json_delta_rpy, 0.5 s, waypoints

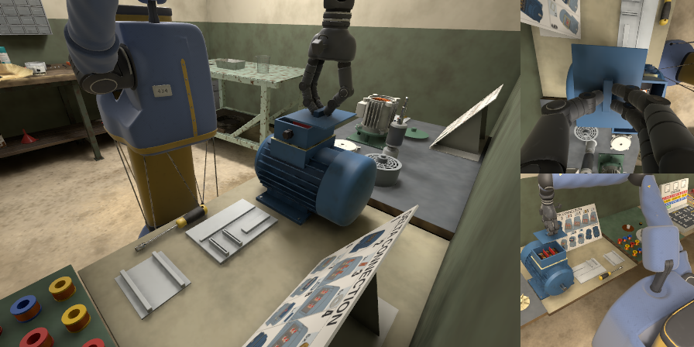R 762 132 351, -1 -1 -100, -99 -13 1, 10, tips 0 -17 176, 15 15 178, -15 15 178. Camera 1155 -418 534, -65 57 -51, 65 76 2

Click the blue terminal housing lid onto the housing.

{"arm": {"position": {"x": -21.8, "y": 18.6, "z": -10.8}, "rotation": {"roll": 0.2, "pitch": -0.3, "yaw": -0.1}, "grip": 0.00, "thumb": {"thumb_x": 0.0, "thumb_y": 26.0, "thumb_z": -13.4}, "index": {"index_x": 0.0, "index_y": -22.0, "index_z": -9.5}, "middle": {"middle_x": 0.0, "middle_y": -22.0, "middle_z": -9.6}}}
